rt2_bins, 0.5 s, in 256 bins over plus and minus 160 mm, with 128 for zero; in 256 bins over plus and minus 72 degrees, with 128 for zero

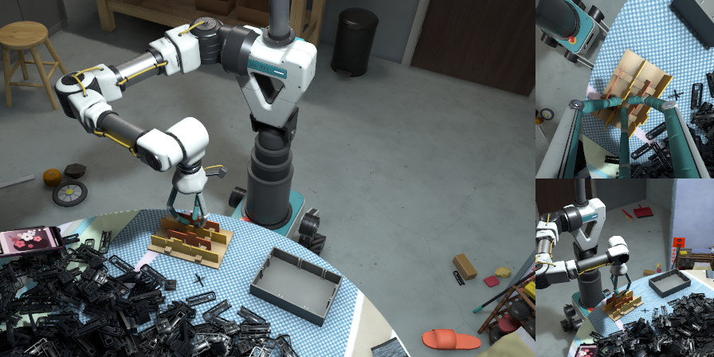R 471 -35 75, 0 0 -100, 99 14 0, 14, tips 0 -13 199, 12 6 200, -12 6 200. Base. Camera 1193 432 1118, -66 -24 -71, -41 91 7

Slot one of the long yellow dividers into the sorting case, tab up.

0 128 128 114 128 128 128 255 128 134 128 122 124 127 134 125 127 128 128 128
